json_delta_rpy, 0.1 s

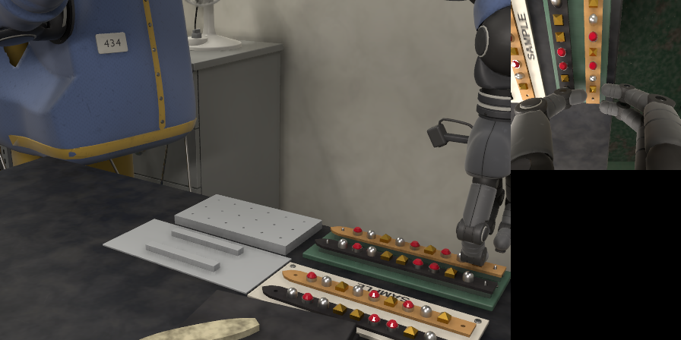R 1015 -80 39, 0 0 -100, -14 99 0, 21, tips 0 -26 164, 15 17 160, -15 17 160. Base. Camera 1312 -801 396, -66 68 -32, 72 70 0

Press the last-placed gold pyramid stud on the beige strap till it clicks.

{"arm": {"position": {"x": 0.3, "y": -0.6, "z": -3.1}, "grip": 0.09, "thumb": {"thumb_x": 0.0, "thumb_y": 0.4, "thumb_z": -0.9}}}
